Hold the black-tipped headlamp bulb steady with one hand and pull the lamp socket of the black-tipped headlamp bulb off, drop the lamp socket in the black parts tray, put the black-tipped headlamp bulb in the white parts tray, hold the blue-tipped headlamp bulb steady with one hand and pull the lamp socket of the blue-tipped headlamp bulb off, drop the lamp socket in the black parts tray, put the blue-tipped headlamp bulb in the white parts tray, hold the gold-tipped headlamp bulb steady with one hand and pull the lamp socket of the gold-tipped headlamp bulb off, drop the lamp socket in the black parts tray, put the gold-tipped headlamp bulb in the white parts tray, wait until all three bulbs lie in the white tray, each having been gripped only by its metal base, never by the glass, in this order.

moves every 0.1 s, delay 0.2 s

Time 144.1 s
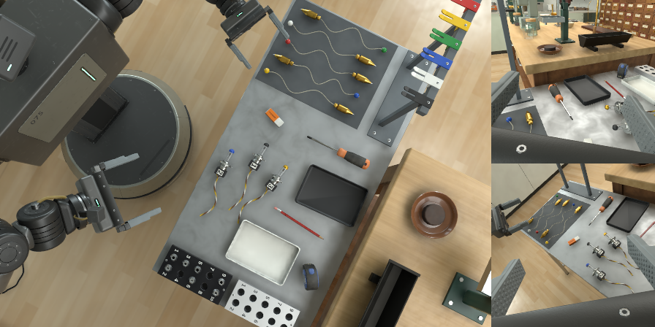C585 R452750263578550538538510408110e370722182 L518799348561507421421521442110e439797455

hold
B505500503
B516500511
B532501522
L504502498 B546501531
L505503498e503493503 B555502535
Le504490504 B557502537
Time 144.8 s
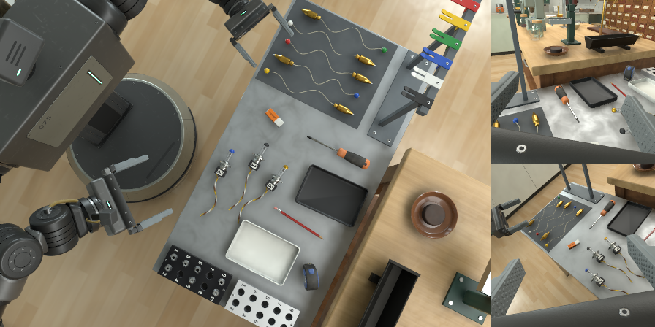C585 R457750262577549540541510409110e379722178 L521798350563506423424521439110e440797453

B553502536
R497498503 B545501529
B533501521
B516500511
R497499500 L498499500e497510495
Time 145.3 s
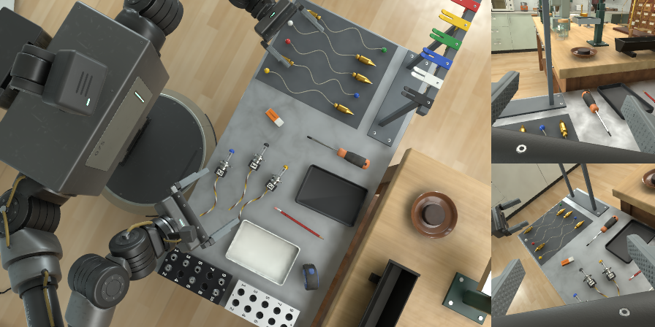C585 R492751256571550550553511416110e421722164 L543799352573507432432521430110e448795446

hold
hold
hold
hold
hold
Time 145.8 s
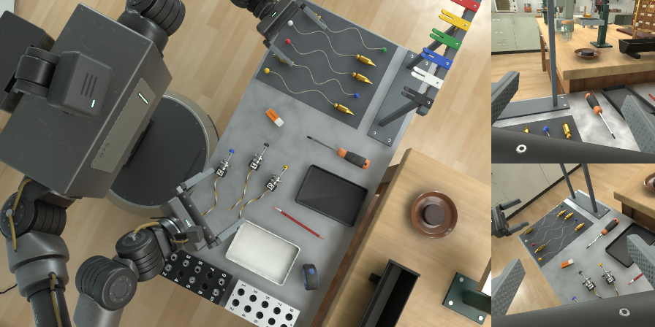C585 R493750256570549551554510416110e427722162 L543799352574507433433521429110e448797443

hold
hold
hold
hold
R502511502499499500460 L496508489503505501460e504508496
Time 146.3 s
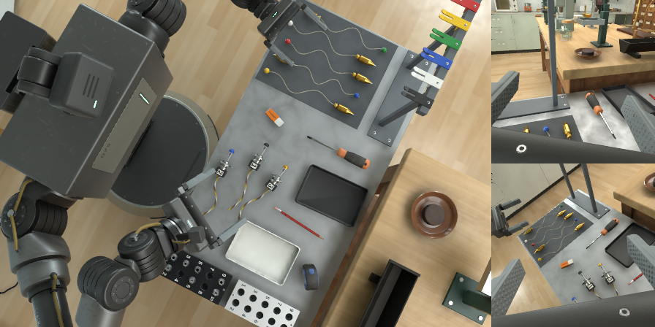C585 R494750256570550551554510416110e427722162 L544799352574507433433521429110e448797443

R502522504498497501460 L491516478506510502460e513509496
R504535507497496502460 L488522469508514504460
R507542508497495502460 L487525465510516505460
R507548509496494502460 L486526465511517505500
R506550509496493502471 L486525466511518504500
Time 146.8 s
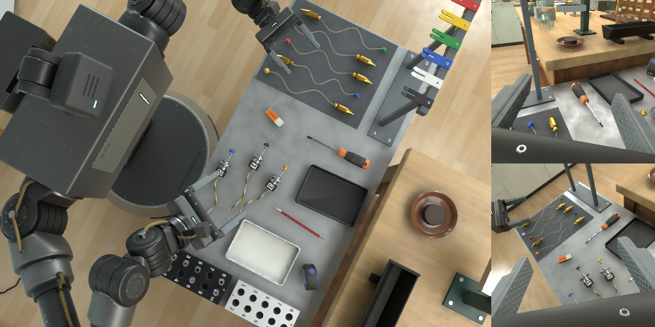C585 R495760258568552552557509418084e431726163 L540805344564515424423523440078e452800443

R506551509496493502500 L485523468510518504500
R506551510495492503500e519539504 L485522470510518505500
R506551510495492503500e517537506 L486522471511518505500
R506550510495492503500 L486522472511518505500
R505550509495493503500 L487522473511517504500
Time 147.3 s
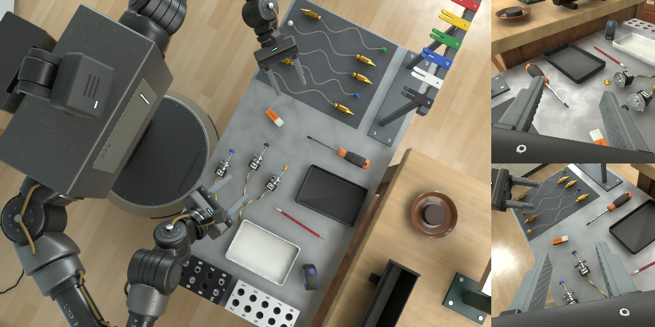C585 R498784263559559556566505425048e442745164 L533817327537533413408525470060e474793443

R505549508495493502500 L487521474510517504500e543506478
R505549508495492502500 L487520475510517504500e537520471
R505550509495492503500 L486520474510517505500
R506550510495492503500 L486521473511518505500
R506550509495493502500 L486521472511518505500
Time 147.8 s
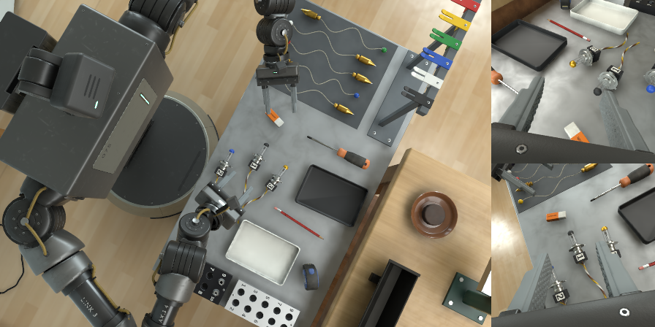C585 R501806267550565557574503433048e448764168 L528827316512548413402521498060e497792434

R507549509495493502500 L486520471511518505500
R506549510495493502500 L485519470511518504500
R507544510496494502500e509523517 L484518469511518504500
R507538511497495502500e509519516 L484517468510517504500e533510441
R508530511498496501500e509514515 L486514470509515504500e530501447
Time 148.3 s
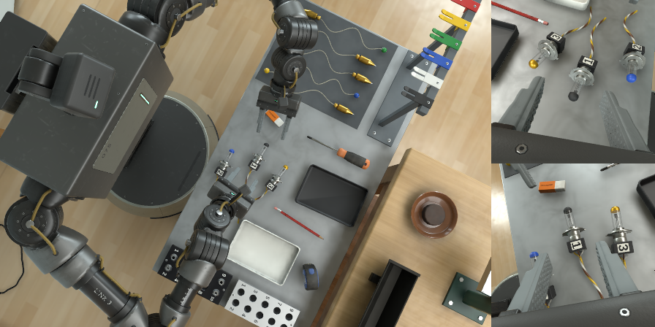C585 R504831272539572557582501443048e453781175 L521837302483563424405511530060e515805411

R508523510498497501500e509512514 L488511474508512503500e526494457
R506512507 L492505484e516493473
R502505503 L496502493502503500500
hold
L500500501500500500500
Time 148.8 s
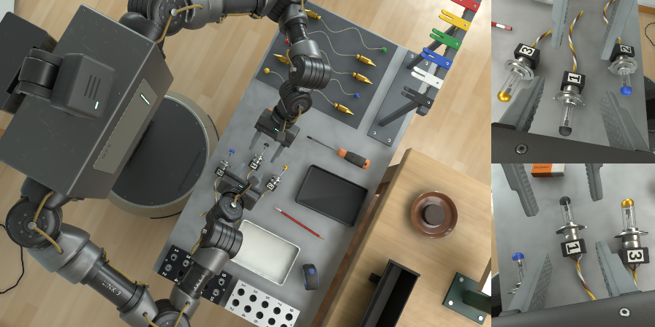C585 R508845277533575557586501449048e457788182 L515843288464571440414500552060e528806388

R500499500
hold
R501501501 L500501499
R502510504 L497510496e501500500
R503520508 L494520492e499503498
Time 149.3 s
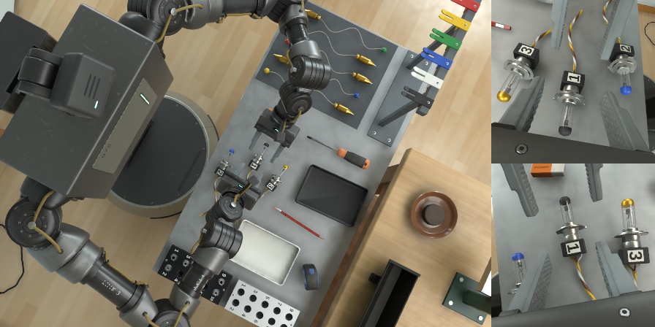C585 R508845277534575557586500448048e457788182 L515843288463571440415500552060e529806388

R504528510 L493528491
R505530510 L493529491
R503526507 L495526494
R501519504 L497519497
R500510502 L499511499
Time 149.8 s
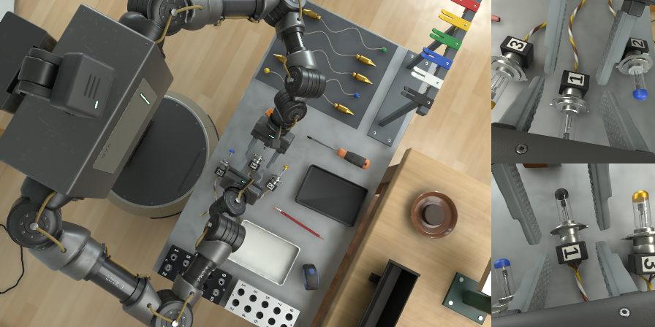C585 R510856281533575557586501449048e457794186 L512854285463571440415500552060e527809386

R500504500
hold
R500500500500500500471 L499500500500500500466
hold
hold
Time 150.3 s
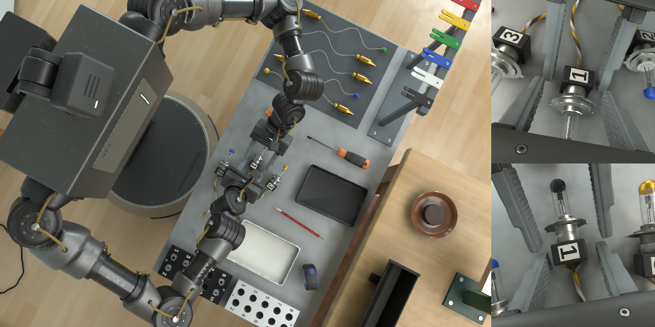C585 R510860281534575557586500448048e456798188 L512858284463571440415500552060e526811385

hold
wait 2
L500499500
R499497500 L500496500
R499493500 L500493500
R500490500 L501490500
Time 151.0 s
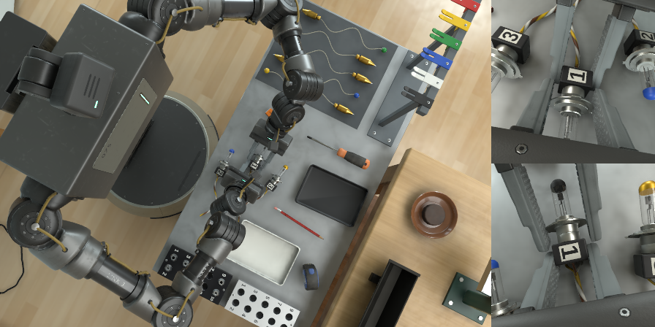C585 R510860281534575557586500448031e456798188 L512858284463571440415500552041e526812385

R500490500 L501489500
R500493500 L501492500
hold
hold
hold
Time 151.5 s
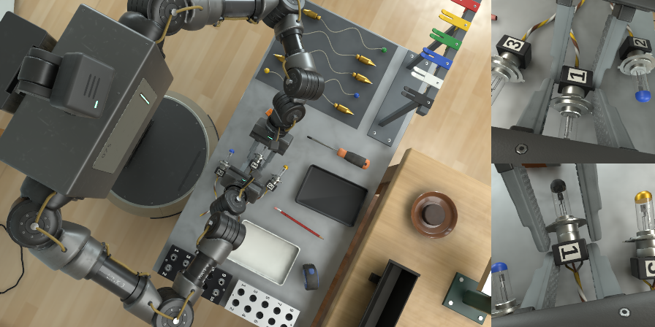C585 R510856281534575557586500448031e457796188 L512854284463571440415500552041e527810385

R500499500
hold
hold
R499500498
R497501496
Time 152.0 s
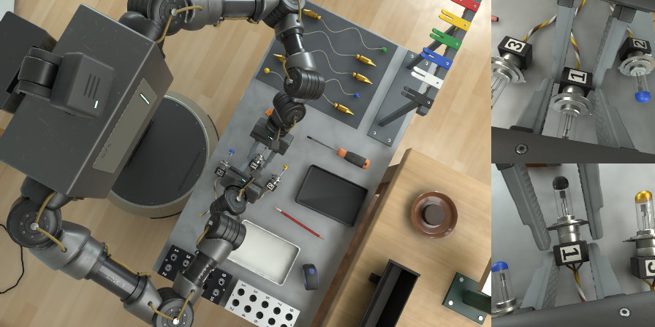C585 R510856281534575557586500449031e457795188 L512854284463571440415500552041e527810385

R496501493
R495502491
R494503489
R493504487
R491504485
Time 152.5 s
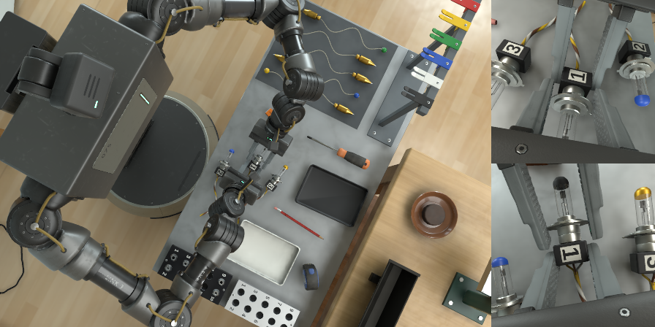C585 R509856280534574557586500449031e456796186 L511854283463570439415500552041e527810385

R490505483
R491503484
R492503487
R494503490
hold
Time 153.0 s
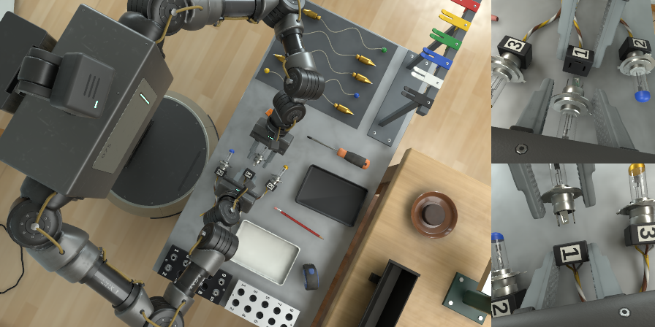C585 R506858274534575557586500448031e451796182 L512854284463571440415500552041e527810386

hold
hold
R505488499 L505492509
R510475498500501500500 L511484518
R517461497500503500500 L517476527
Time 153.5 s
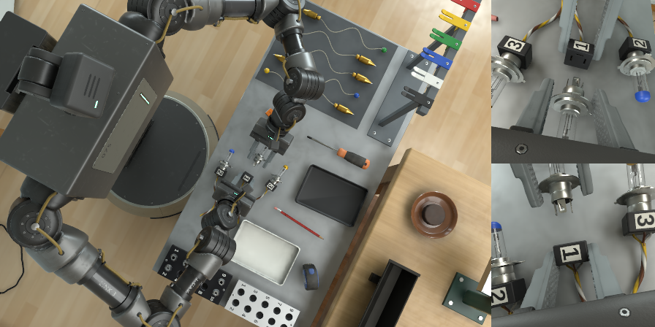C585 R505858272534575557586500449031e449796180 L512854284463571440415500552041e527810385

R522456497500505500500 L517475530
R532455495500510499500 L516476528
R542461492500515499500 L513481523
R550475490500518499500 L507489513
R555486488500520499500e520486516 L504495505
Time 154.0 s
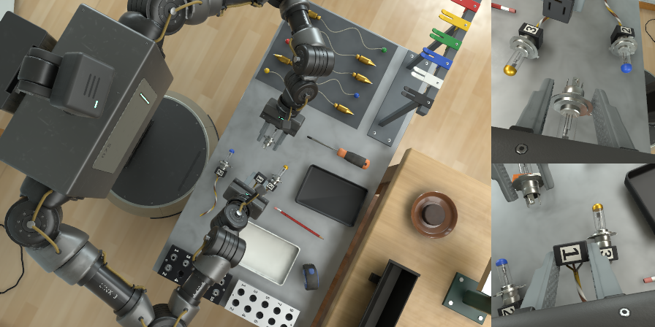C585 R516840270540575553580500440031e456785180 L519843297464571440414500552041e528801396

R557494488500521499500
R557498487501521499500
R556499487501520499500
R555500487500521498500
R555500488500521498500
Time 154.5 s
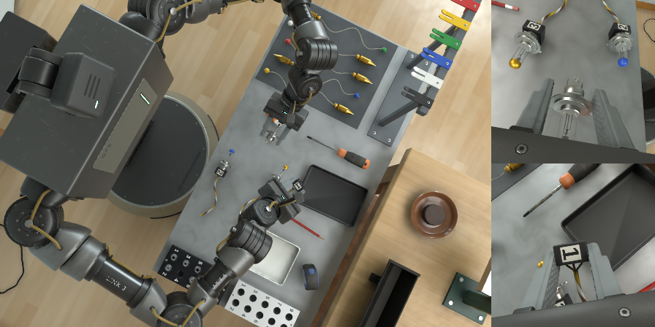C585 R542834265555574538556500417031e465779188 L521841299463571440415500552041e528798399

R555501488500521498500
R556505487500520499500
R555511486500520499500
R546524488500519499500
R535537490499518498500
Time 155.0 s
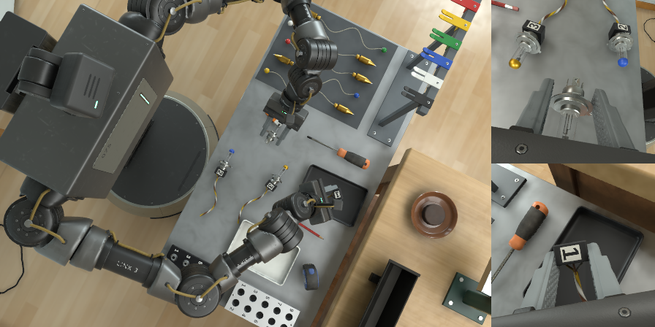C585 R570835259566573518526501403031e475778204 L521841299463571440415500552041e529798399

R522544494499513498500
R513542496499508499500
R506535498
R503528498500501499510
R501517499
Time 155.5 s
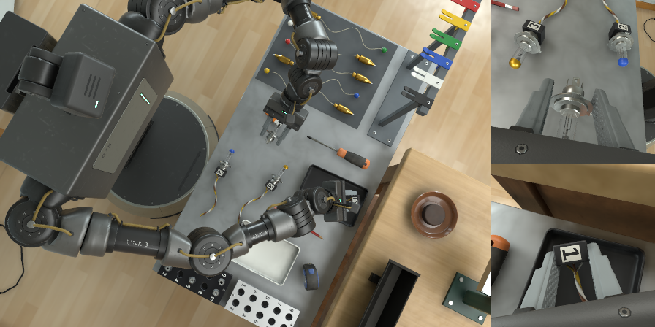C585 R583852255569572503504500400031e480785225 L521841299463571440415500552041e529798399

hold
hold
L499500498
L497500487500498500500
R499498500 L494500474500495500500
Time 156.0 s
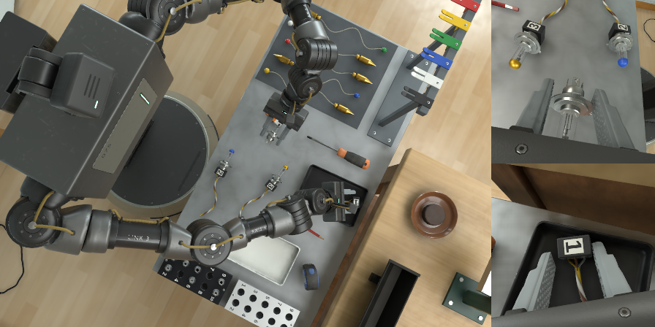C585 R584858255570572503503500400041e480789230 L521841299463571440415500552041e528798399

R496488499 L491500459500493500500
R493474498 L488500450501491500500
R487461494 L487499444501489500500
R481455488 L487499443501487499500
R473461476 L487499443500487499500
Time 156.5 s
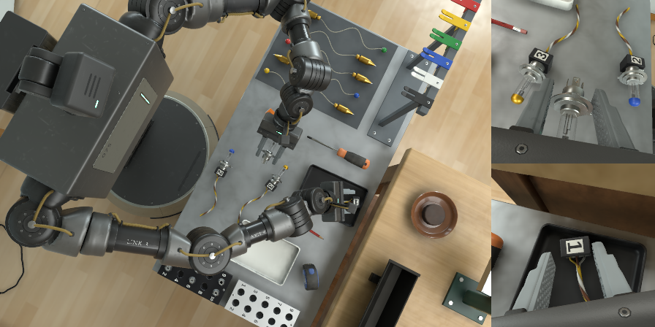C585 R583853255570572502503500400041e480787225 L518842285468571437410499545041e531803387

R468470465 L487500442500487499500
R466483456500500501500 L488500442500486499500
R466492452 L487500442501486500500
R466498451 L487499444501486500500
R465499451 L488499444500487499500
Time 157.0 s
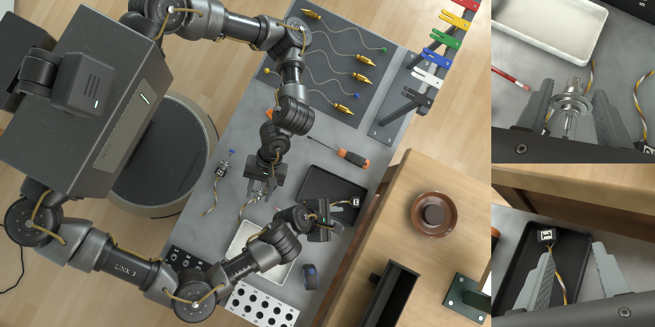C585 R568837240570572502503500400041e473780200 L511842254484572432402499522041e531810361

R465498452 L488500444500487499500
R465498452 L488502444500488499500
R467499453 L489510449500489500500
R469499456 L490521458501491500500
R474498463 L494529473500494500500
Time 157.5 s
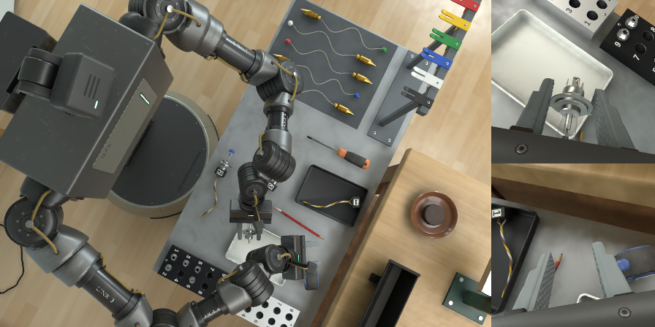C585 R552836216570572502503500400041e456780178 L505842227499573431400500501041e526812333

R479498471 L497532486
R488499483 L500528496
R495500493 L500522500500500499510
L501512501500500499509
L501505501500500500500
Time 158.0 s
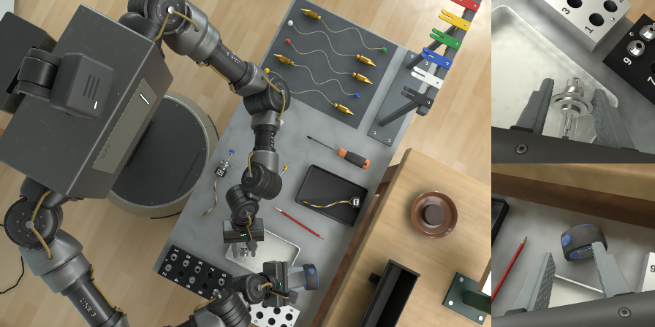C585 R541835202569572502503500400041e441779166 L503855216504573432400499494041e517817324

hold
L500500501
hold
hold
hold
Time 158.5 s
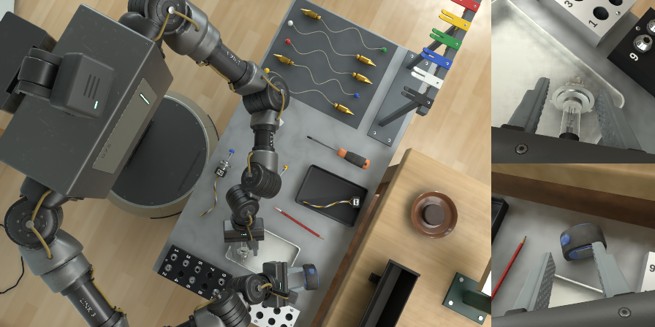C585 R541835202569572502503500400041e441779166 L503857216504573432400500494050e517818325

L500490505e500500501
R498500502500499500507 L499480510
R491500511500496500500 L499470517
R483501522500493501500 L497467524500500500510
R473502534499488501500 L495470533500504500500
R466502543499484501500 L492477541500508500500
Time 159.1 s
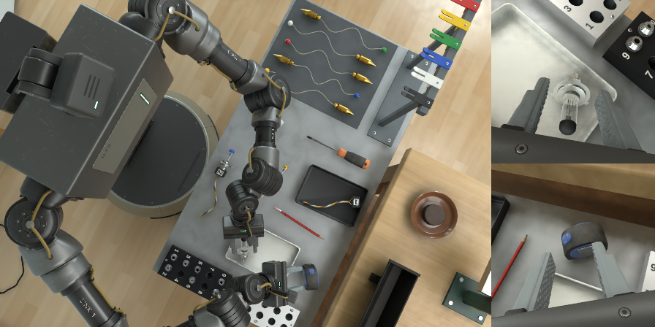C585 R540835203569572504505500400042e440779165 L503851220504573432400500494050e518817326

R462502547499481501500 L491486546500512500500e522489532
R462502548500480502500 L489492549500513500500e523487539
R463503547500479502500 L489497551501514501500e520489544
R463503546499478502500 L488499551501515501500
R463503545499479502500 L488500551500516501500
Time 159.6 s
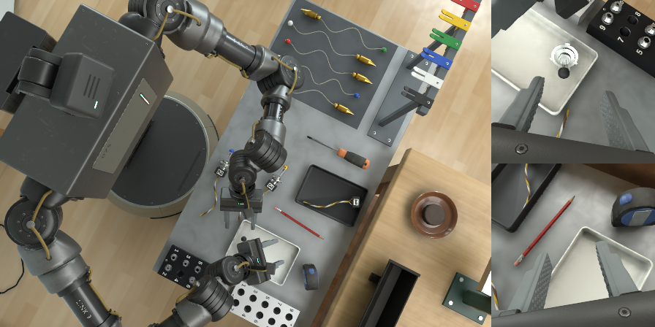C585 R524836222565573520531499405048e436780163 L499840239496572431400500507060e527813339

R463502545499479502500e505500502 L488501551500516500500
R463503545500479502500e507500504 L489502550500515500500
R463504545500479502500 L489503549500514501500
R462506546499479502500 L490504545500512501500
R461508545499480501500 L490505540500511501500
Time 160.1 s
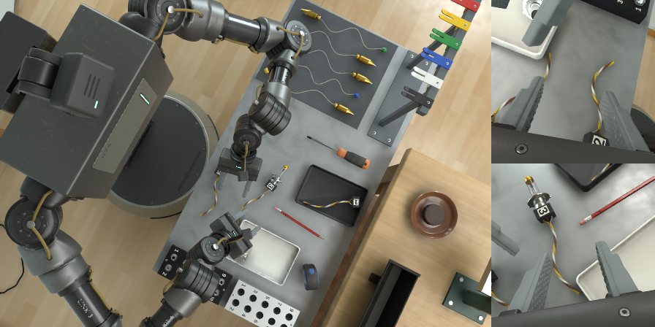C585 R508837242554576538559499419048e437781164 L494840261480572434404500529060e531811361

R463510543499481501500 L492506533500509500500
R467513537500484502500 L494506526500506500500
R473512531500487502500 L497503515
R479511524500491501500
R488506514500494500500 L500500500500501500500
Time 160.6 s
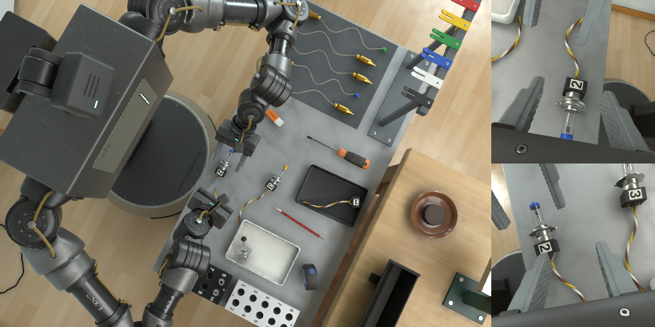C585 R488842265535577553584499445048e443786170 L489843282468572438411500546060e529809380

R495503505
hold
hold
hold
R502511505 L497511496
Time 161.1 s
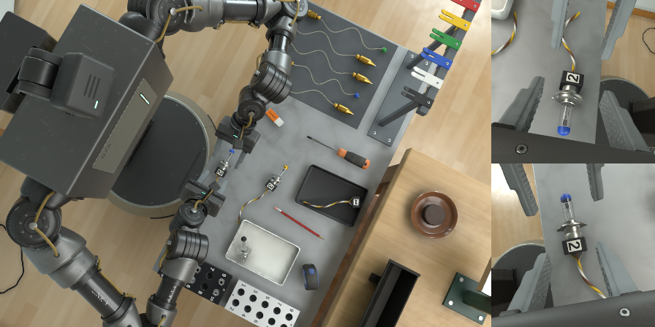C585 R483845272530578556588500453048e445790173 L489843283467572439412500547060e529809382

R504522509e501516509 L495523491
R505531512 L494531490
R505529509 L496530491
R502525506 L496525494
R501518503 L497519497
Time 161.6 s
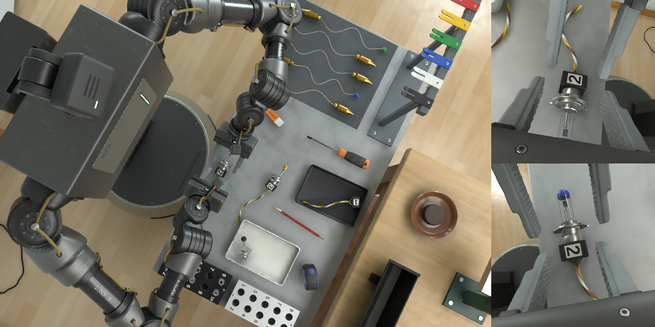C585 R484853275529578556588500453048e445795176 L487852280467572439412500548060e525814380

R500510501 L499510499
hold
hold
R500499500500500500471 L500500500500500500466
hold
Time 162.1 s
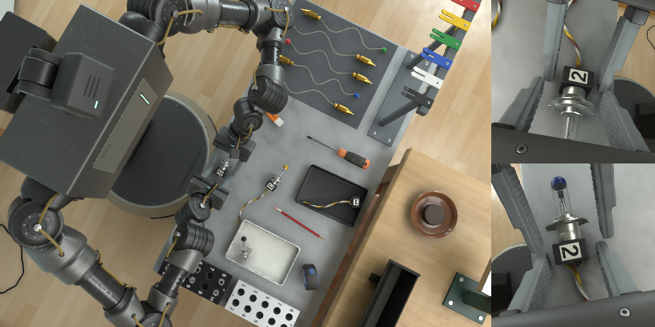C585 R485860276530578556588500453048e443801178 L487858279467572439412500548060e521819380

hold
hold
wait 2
L501499500
R499497501 L501496500
R499493501 L500492500
